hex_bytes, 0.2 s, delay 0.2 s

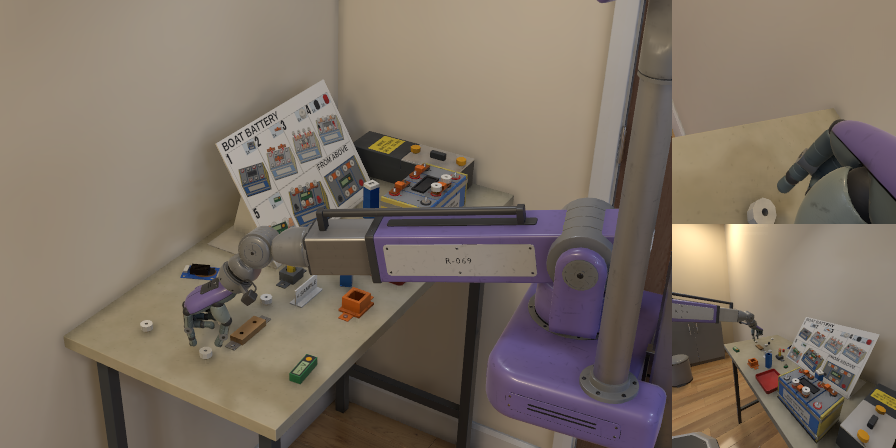R -243 1205 1623, 0 100 0, -100 0 2, 15, tips 15 24 122, 15 71 123, 7 37 87, -9 32 78, -18 32 70. Base. Camera 1245, 0 50 86, 100 0 0

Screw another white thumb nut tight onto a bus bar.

8077FF84880A8177F9D55800800800800800800800800800800800800800800800800800800
